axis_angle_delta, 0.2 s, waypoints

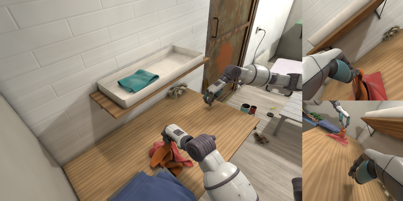R 724 -330 73, 17 17 -97, 72 66 24, 0, tips 19 65 147, 31 62 153, 5 64 153. L 878 121 149, 39 -16 -91, -77 49 -41, 0, tips 43 -62 148, 25 -69 154, 7 -57 149. Base. Camera 689 638 844, 36 -71 -61, -92 -37 -11

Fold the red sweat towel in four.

right position: -0.1 0.3 0.5; rotation: 0.86 -0.27 -0.43 2.3; gripper: 0.7; thumb: 0.2 -2.3 0.6; index: 0.0 1.1 0.2; middle: 0.0 0.9 0.2
left position: -0.7 -1.2 1.6; rotation: -0.59 -0.81 0.00 1.1; thumb: -1.7 -1.8 -0.9; index: 0.5 2.3 -1.0; middle: 0.0 0.0 0.0
base: 0.0 0.0 0.0
